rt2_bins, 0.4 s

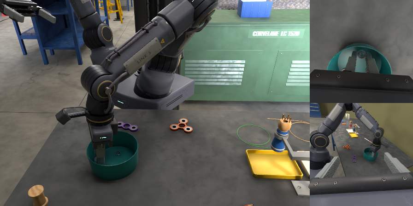R 390 -49 333, -15 95 -29, 94 22 26, 110. L 486 330 38, 12 -6 -99, -48 -88 0, 21. Camera 754 791 527, -62 -57 -53, -67 75 -3

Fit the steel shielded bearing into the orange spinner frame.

0 128 128 128 128 128 128 0 81 140 162 128 128 141 210
